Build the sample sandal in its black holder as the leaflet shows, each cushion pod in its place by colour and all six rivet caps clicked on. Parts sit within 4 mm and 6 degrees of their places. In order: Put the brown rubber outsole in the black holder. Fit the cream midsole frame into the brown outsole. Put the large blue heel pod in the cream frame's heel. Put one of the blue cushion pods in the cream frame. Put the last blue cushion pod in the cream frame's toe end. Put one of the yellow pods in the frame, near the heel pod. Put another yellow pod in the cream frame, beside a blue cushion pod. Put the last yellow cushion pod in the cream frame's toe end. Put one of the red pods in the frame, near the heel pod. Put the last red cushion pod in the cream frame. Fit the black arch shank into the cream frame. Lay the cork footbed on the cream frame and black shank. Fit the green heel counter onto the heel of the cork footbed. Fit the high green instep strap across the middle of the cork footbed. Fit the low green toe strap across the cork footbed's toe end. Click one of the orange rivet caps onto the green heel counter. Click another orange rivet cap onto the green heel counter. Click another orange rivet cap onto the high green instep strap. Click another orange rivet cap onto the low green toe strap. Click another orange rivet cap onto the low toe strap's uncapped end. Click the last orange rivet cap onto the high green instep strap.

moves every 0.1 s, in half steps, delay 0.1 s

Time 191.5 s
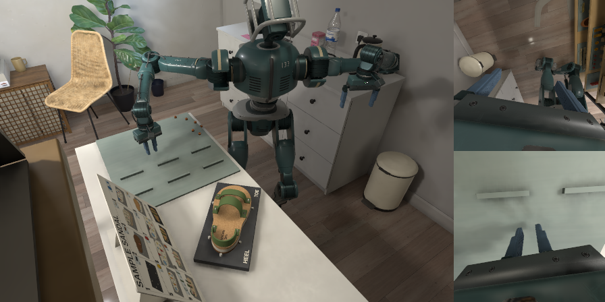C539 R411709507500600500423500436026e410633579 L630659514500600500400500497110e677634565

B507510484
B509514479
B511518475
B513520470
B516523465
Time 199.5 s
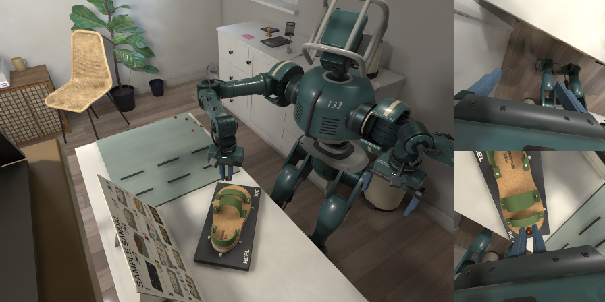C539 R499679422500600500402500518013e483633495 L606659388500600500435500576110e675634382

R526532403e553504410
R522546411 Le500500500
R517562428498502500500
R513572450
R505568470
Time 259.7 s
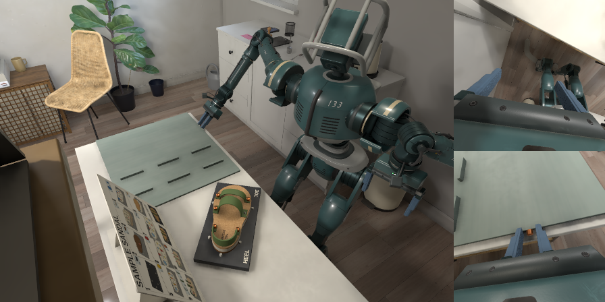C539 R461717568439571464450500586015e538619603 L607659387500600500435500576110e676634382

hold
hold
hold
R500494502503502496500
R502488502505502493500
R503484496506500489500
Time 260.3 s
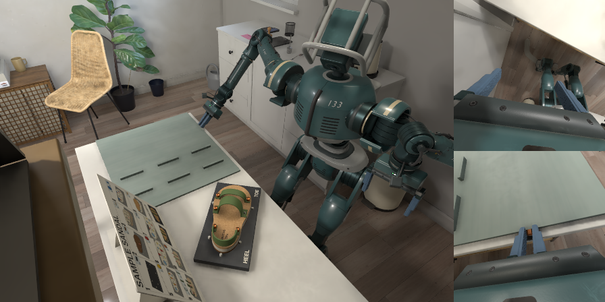C539 R460716568440572466450500587013e537616603 L606659388500600500435500576110e676634382

R503484494509500483500
R499486492511500482500
R500488490512500480500
R500490490512500480500
R498492487512500480500e424442425
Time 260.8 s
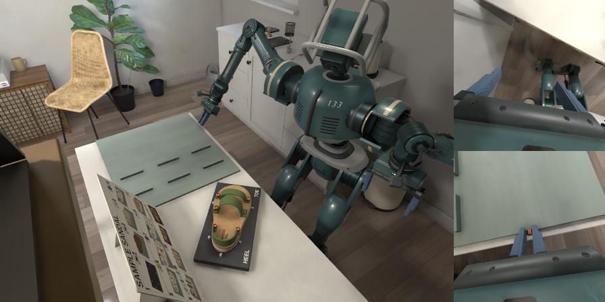C539 R461712566455585474450500587013e521599590 L606659388500600500435500576110e676634382

R499494486510500479500e424446413
R499494484510498477500e421454398
R497494481512498476500e423460385
R496496479514500476500
R496498477515500474500
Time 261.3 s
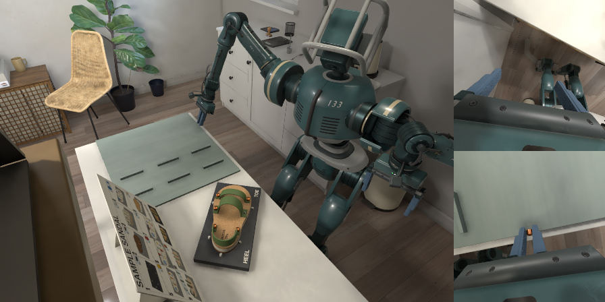C539 R460710561474595485450500587013e501587561 L606659388500600500435500576110e676634382

R496498475515500472500
R499502471514500470500e456512382
R499504471513500472500e480512443
R498502477515500474500e489508480
R496502479515500474500e490512488
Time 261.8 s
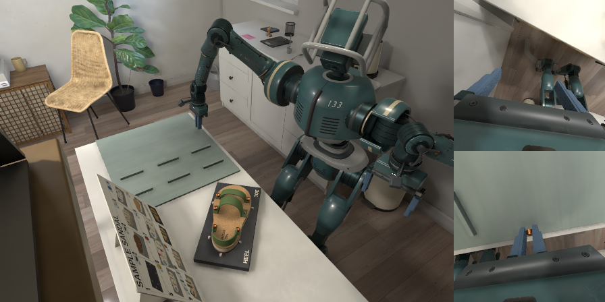C539 R459710554498600497450501586013e490589536 L606659388500600500435500576110e676633382

R496504479515500474500e484520485
R497506481517502473500e481526480
R497508483517502473500e478532478
R499510484515500474500e476536477
R499510484512500476500e479536482
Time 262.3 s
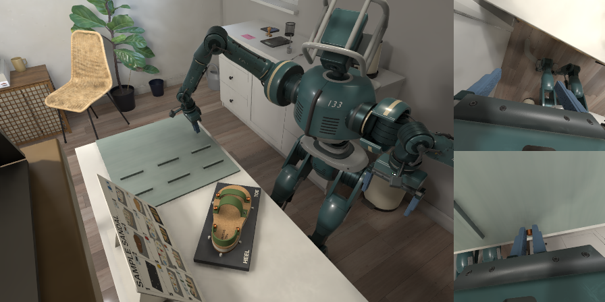C539 R459712549525596514450501587013e485597530 L606659388500600500435500576110e676634382

R501512486512500480500e482534489
R502512490509500485500e485528493
R501510494506500491500e490520500
R500510498e495512507
R500510500e496508509
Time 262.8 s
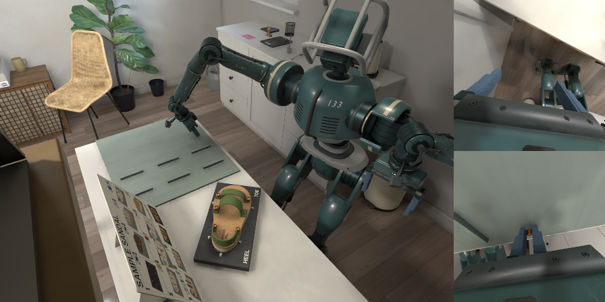C539 R459715546537591521450501587013e482604529 L606659388500600500435500576110e676634382

hold
R500502500500500500510
R500500500500500500509
hold
hold
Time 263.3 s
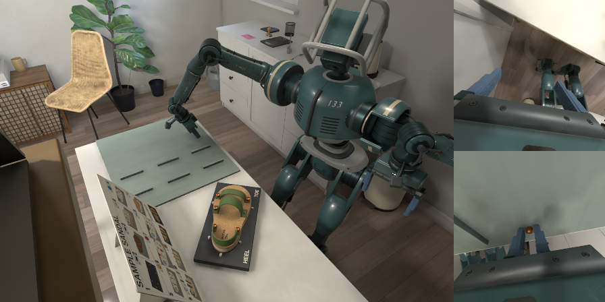C539 R459715546537591521450501587022e481604530 L606659387500600500435500576110e676634382

hold
hold
R500490500
R500478500e510482514
R500480500497490504500e512478524
R500490502495480507500e513478529
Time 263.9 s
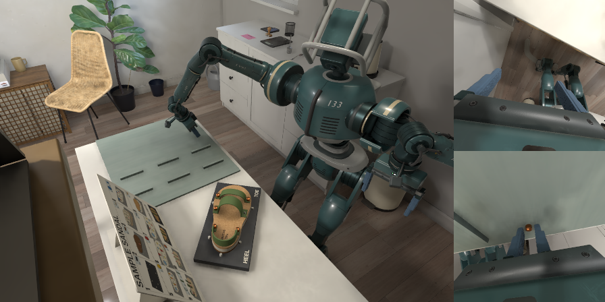C539 R459712546535591521447501585022e483601533 L606659388500600500435500576110e676634382

R498496502494478509500e513480529
R498498500494478511500
R498498500492478509500
R498498500492476509500
R498498500492476509500
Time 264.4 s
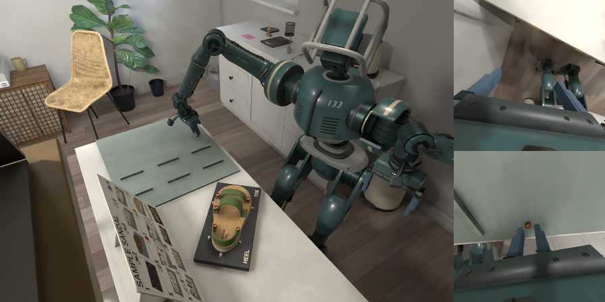C539 R458712546522595521430501572022e486596538 L606659388500600500435500576110e676634382

R498498500493476507500
R498498500493478507500
R500498500491478506500
R500496500491478506500
R500498498491478506504
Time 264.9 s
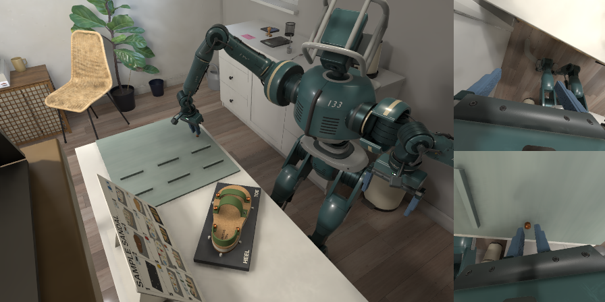C539 R458711546513598517417501556022e490592542 L606659388500600500435500576110e676634382

R498498498491478506500
R498498498491476506500
R500498498489476506500
R500498498489478504500
R500498498491478504500
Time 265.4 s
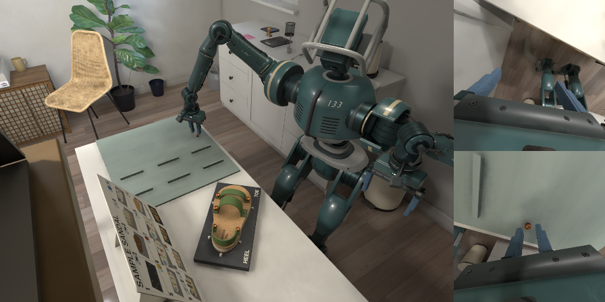C539 R458710546504600509407500536026e493590550 L606659388500600500435500576110e676634382

R502498498491478504500
R502496498489478502500
R502496498489480502500
R502498500494486501500
hold
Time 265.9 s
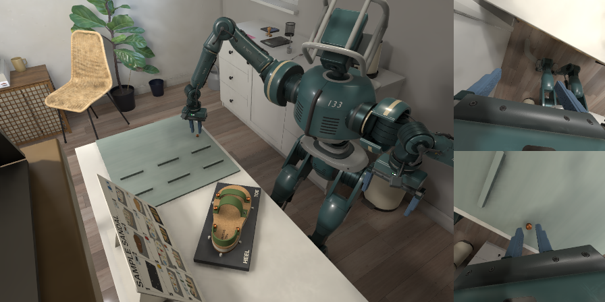C539 R458710545500600500401500517026e496591559 L606659388500600500435500576110e676634382

R500500500
hold
R500502500
R500514498
R500528498
R500530498
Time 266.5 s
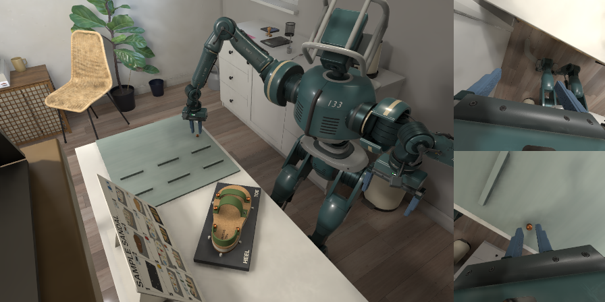C539 R458713545500600500401500516026e494593558 L606659388500600500435500576110e676634382

R500524500
R502514500
hold
hold
R498498500500500500481
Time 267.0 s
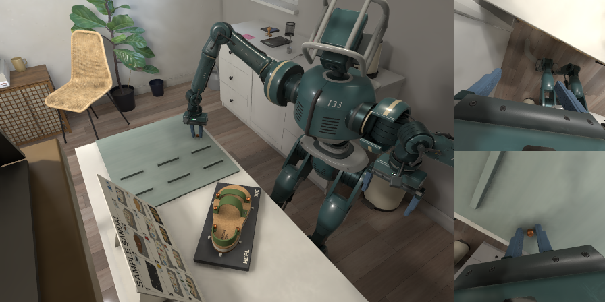C539 R459716545500600500401500516026e493595558 L606659388500600500435500576110e676634382

hold
hold
hold
hold
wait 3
Re503504515
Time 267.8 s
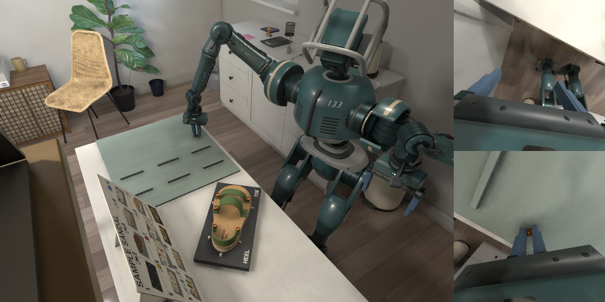C539 R458716545500600500401500516013e493595558 L606659388500600500435500576110e676634382

Re509510530
Re512514537
Re511518541
Re513520543
Re515524543
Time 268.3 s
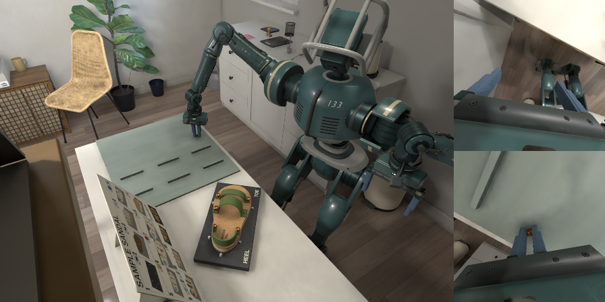C539 R458716545500600500401500516013e495599568 L606659388500600500435500576110e676633382

Re515528543
Re515530541
Re517532542
Re517534540
Re516534535
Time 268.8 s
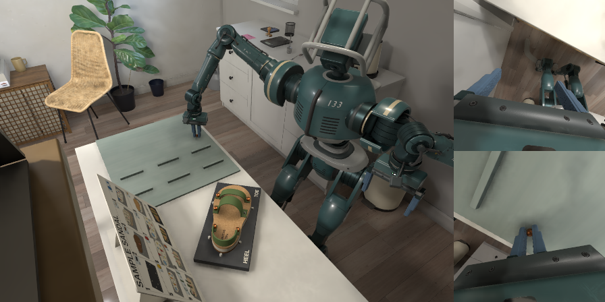C539 R458716545500600500401500516013e500608579 L606659388500600500435500576110e676634382

Re515534531
R502500502e515532529
R502500502500502500500e514530525
Re511530520
Re513530521
